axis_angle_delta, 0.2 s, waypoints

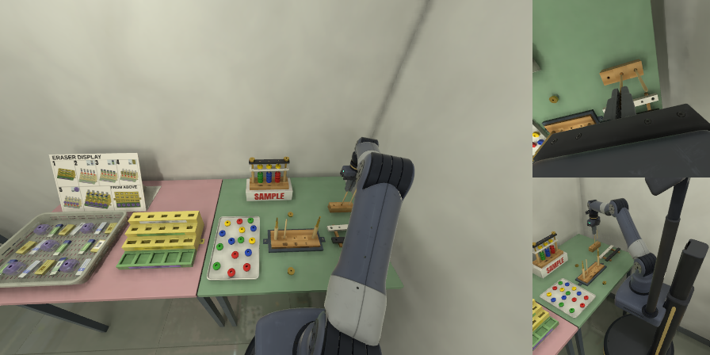R 616 -259 155, 0 1 -100, 1 -100 -1, 5. Base. Camera 26 150 739, 76 -2 -65, -3 -100 0

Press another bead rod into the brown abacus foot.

position: -1.0 1.4 2.3; rotation: 0.53 0.85 -0.04 0.1; gripper: 0.0
base: 0.0 0.0 0.0
